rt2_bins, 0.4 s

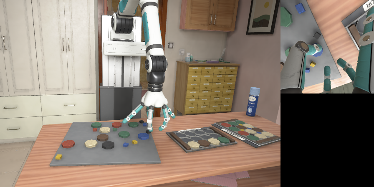R 571 112 70, 0 0 -100, 98 20 0, 54, tips 0 -35 147, 112 -37 130, 21 29 147, -21 29 146, -112 -37 130. Base. Camera 1347 -52 412, -96 13 -26, 13 99 4

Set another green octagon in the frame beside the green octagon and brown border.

0 109 63 125 128 128 128 167 128 128 128 128 128 128 128 128 128 128 128 128 128 128 128 128 128 128
